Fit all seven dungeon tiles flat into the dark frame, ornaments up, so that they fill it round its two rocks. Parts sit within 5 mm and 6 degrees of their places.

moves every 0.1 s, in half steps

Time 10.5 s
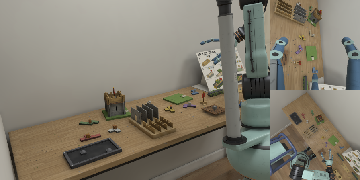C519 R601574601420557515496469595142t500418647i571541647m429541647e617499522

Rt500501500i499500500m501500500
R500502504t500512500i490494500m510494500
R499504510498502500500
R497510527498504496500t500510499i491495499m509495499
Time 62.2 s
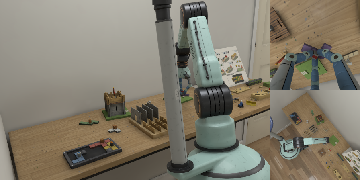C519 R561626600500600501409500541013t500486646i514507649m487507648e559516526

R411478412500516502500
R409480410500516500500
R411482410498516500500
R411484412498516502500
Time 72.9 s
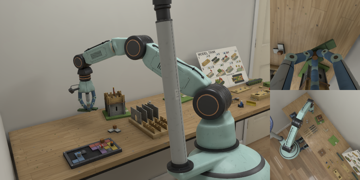C519 R429629565500600500473500596011t500486646i512506648m488506648e501546520

hold
R503498492500502500500
R504496481500506500500
R507492459500512500500
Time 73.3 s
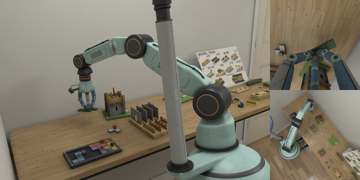C519 R429629563500600500475500597011t500486646i512506648m488506648e502544519

R510490436500518500500
R517486407500524500500
R521488387500532500500
R523492376502536500500
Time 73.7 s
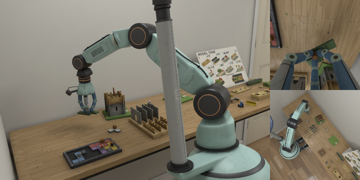C519 R432627544500600501493499600011t500486646i512506648m488506648e506531510

R525500372502536500500
R524508368500536500500
R523516372500536500500
R523522374500538500500
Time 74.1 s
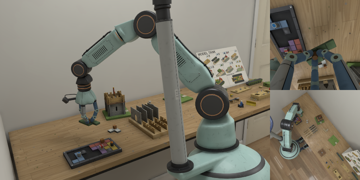C519 R437628519500600503517497598011t500486646i512506648m488506647e511521498

R522524382498536500500
R518526395498530500500
R516526413500524500500
R513524438500518500500
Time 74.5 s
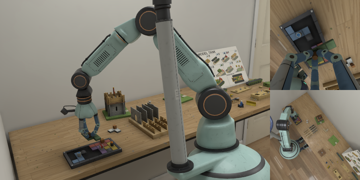C519 R442634493501600504543497590011t500486646i512506648m488506647e512518490

R507520461498512500500
R504518481498506500500
R499512494
hold
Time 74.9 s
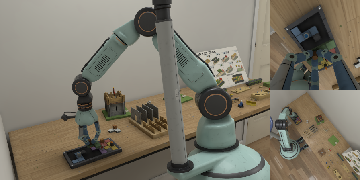C519 R443638487501600503548497588011t500486646i512506648m488506647e510519488

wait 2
R500500500
hold
R500506500500500498500
R500510500
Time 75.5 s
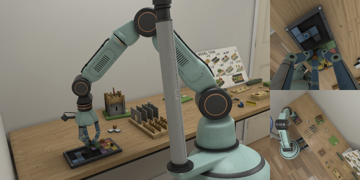C519 R443638487501600503548497588011t500486646i512506648m488506647e510520488

R498518500
R500526500
R500528500
R500522500
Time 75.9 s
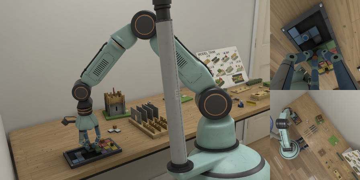C519 R443643487501600503548497588011t500486646i512506648m488506647e507522488

R500512500
hold
hold
hold
R500504500
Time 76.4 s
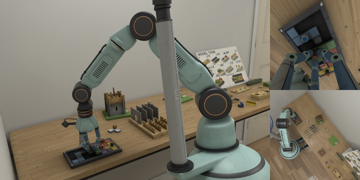C519 R443645487501600503548497588011t500486646i512506648m488506647e506523489

R500510500
R500510500
R500508500
R502508500
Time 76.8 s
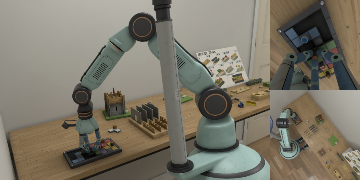C519 R443647487501600503548497588011t500486646i512506648m488506647e505523489

R502506500
hold
R500502500
hold
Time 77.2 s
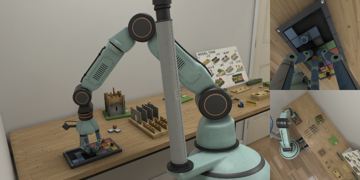C519 R443648487501600503548497588011t500486646i512506648m488506647e505524489

hold
Rt500501500i499500499m501500499
Rt500501500i499500500m501500500
R500498500t500499500i501500500m499500500
Rt500497500i502501500m498501500
R500492500t500495499i504502499m496502499
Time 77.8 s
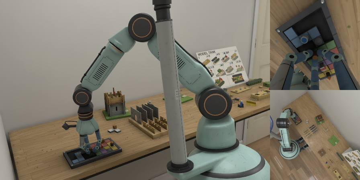C519 R443648487501600503548497588015t500484647i514507648m486507648e505524489

R502484502t500490500i509506499m492506499
R507470511500498504500t500494500i507505499m494505499
R515458524501498508500i504503499
R528452547504500516500m499501500
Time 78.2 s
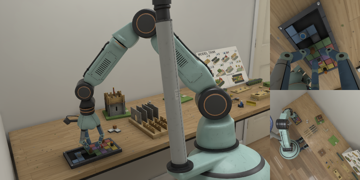C519 R445641490498600503547498588031t500477647i521512647m480512647e510519490

R539452570507500521500
R551460590509498523500
R559468604511498523500
R562472609514498518500
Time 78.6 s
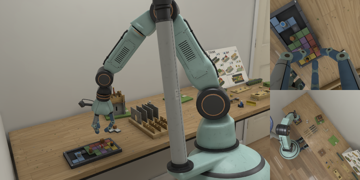C519 R455632509481598509546501589031t500477647i521512646m480512647e528510494

R562472613514498512500
R560472612513498505500
R560472614512500501500
R560472612512500499500
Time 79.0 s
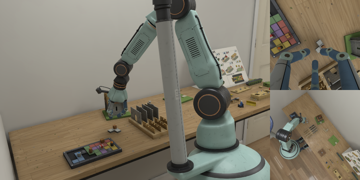C519 R468626534474595517545496589031t500477647i521512646m480512647e541505497

R560472614514500498500
R560470616514500496500
R560472616511500495500
R560474616509500495500
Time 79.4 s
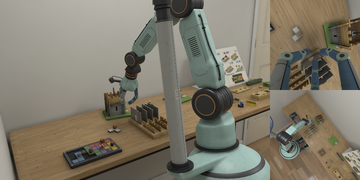C519 R481620558475594525545488589031t500477647i521512646m480512647e546505499

R560478616509502493500
R558490614507502491500
R556508610505500491500
R553530606499500488500
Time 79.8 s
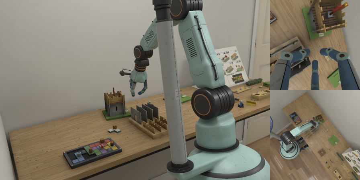C519 R493617580479593529544482588031t500477647i521512646m480512647e546507507

R553548606492500485500
R551558607484500484500
R548558599478500485500
R546556593476498483500
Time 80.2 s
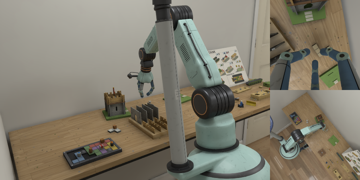C519 R506629606491598518542488590031t500477647i521512646m480512647e542521527

R540548582476498485500
R532538565481500490500
R522528548487500494500
R514516529491500495500
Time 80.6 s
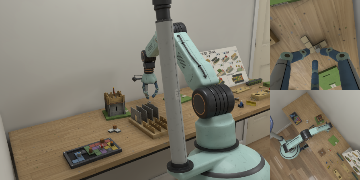C519 R513637619498600503540498591031t500477647i521512646m480512647e540538544

R508508515496500497500
hold
hold
hold
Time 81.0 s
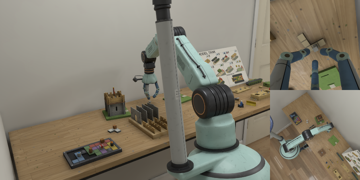C519 R514639622500600500540500592031t500477647i521512646m480512647e540541546

R496514500
R494528503
R496536502
R498538500
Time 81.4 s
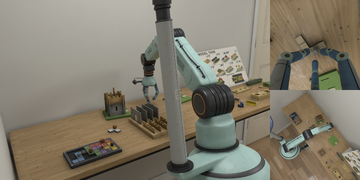C519 R514644622500600500540500592031t500477647i521512646m480512647e539544548

R500532500
R500524500
R500514500
hold
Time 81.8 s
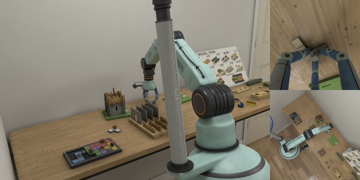C519 R513650622500600500540500592031t500477647i521512646m480512647e539546549

R500500500
hold
Rt500510500i494497501m507496500
Rm506496501
Ri494496501m507496501
Ri493496499m506496499
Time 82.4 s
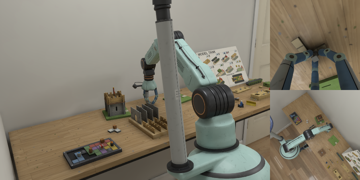C519 R513650622500600500540500592018t500485647i516510647m484509648e539546549

hold
Rm503498499
Ri497499500m503499499
Ri496498500m504498499
Ri495497499m506497498
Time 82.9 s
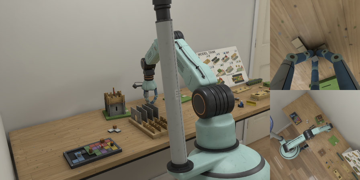C519 R513650622500600500540500592011t500486647i512507647m488507647e539546549

Ri494497498m507497498
Rt500501499i494497497m507497497
Ri493498495m508497496
Rt500503498i494499496m508498495
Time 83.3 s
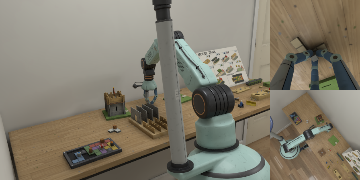C519 R513650622500600500540500592009t500485647i511505648m490505647e539546549

R500498500
R500490500
R500478500
R500454500
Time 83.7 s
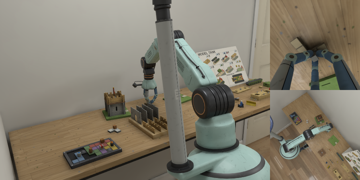C519 R513648622500600500540500592009t500486646i511506646m490506646e539545548

R502432500
R502420500
R500424500
R500456500
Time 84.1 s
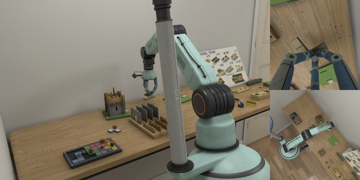C519 R514633622500600501540500592009t500486646i511506646m490506646e540539544

R500486500
hold
hold
R495496495500496500500
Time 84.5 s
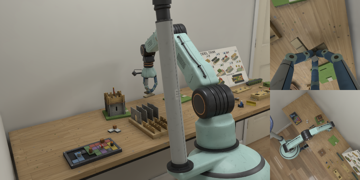C519 R514630622500600500540500592009t500486646i511506646m490506646e540538544

R490488487500492500500
R482472472500484500500
R473458457500474500500
R460442438500462500500
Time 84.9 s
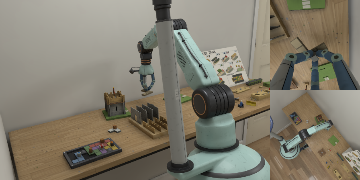C519 R510624616500600501528499596009t500486646i511506646m490506646e540532539

R453428425500456500500
R448422418498450500500
R445424414498448500500
R441438410500444500500
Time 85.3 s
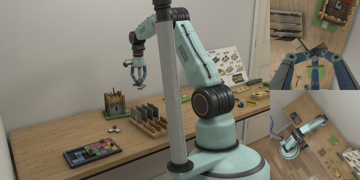C519 R497606596499600501487499599009t500486646i511506646m490506646e539520525

R436454403500440500500
R433480397500438500500
R431506396498436498500
R431524396498434498500
